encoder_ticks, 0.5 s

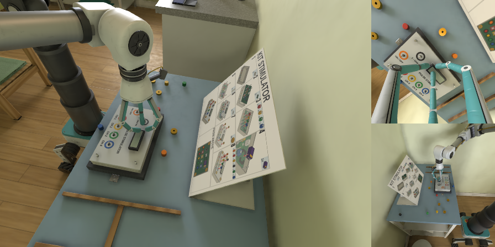R joints 56 61 -80 116 66 -79 126, 475 -300 82, 0 0 -100, 34 -94 0, 18, tips 0 -18 197, 12 7 197, -12 7 197. Torso joints 481. Base. Camera 627 -631 557, -4 62 -78, 98 16 8
2683,2747,1137,3370,2798,1145,3477,18,0,-18,197,12,7,197,-12,7,197,481,0,0,2048

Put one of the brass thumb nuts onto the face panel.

2753,2659,1094,3276,2828,1142,2877,35,0,-23,199,21,12,200,-20,12,200,481,0,0,2048
